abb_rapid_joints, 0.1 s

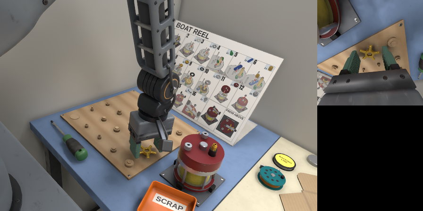R joints -2 44 116 1 20 -68, 450 13 26, 0 0 -100, -93 36 0, 58. Torso joints 519. Base. Camera 58 -277 455, 70 49 -52, 64 -75 15
MoveAbsJ [-1.7,43.5,116.5,0.6,20.1,-67.8], vmax, fine, tool0;
g_MoveTo 58.2;
Set_torso [519.1];
Set_base [0.0,0.0,0.0];

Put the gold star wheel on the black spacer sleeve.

MoveAbsJ [-1.8,44.3,116.2,0.6,19.5,-68.1], vmax, fine, tool0;
Set_base [0.2,0.0,0.0];
